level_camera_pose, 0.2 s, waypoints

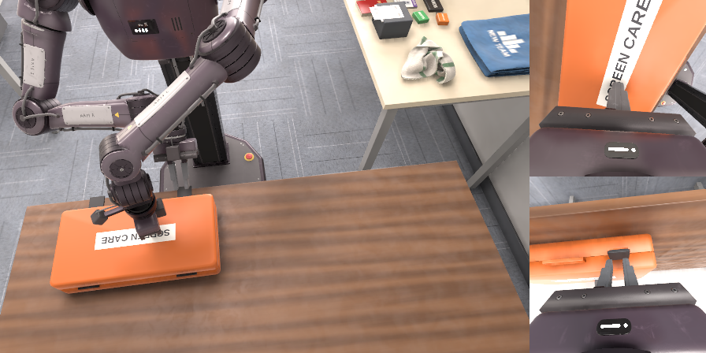R -242 851 475, 8 71 -70, 99 0 12, 18. L -295 836 340, -8 100 -3, -36 0 93, 0. Base. Camera 939, -1 86 51, 100 2 0
R439713369508571430599500512018 L426709335492600497464500593000 B500500500

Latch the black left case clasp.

R439713369508571430599500512013
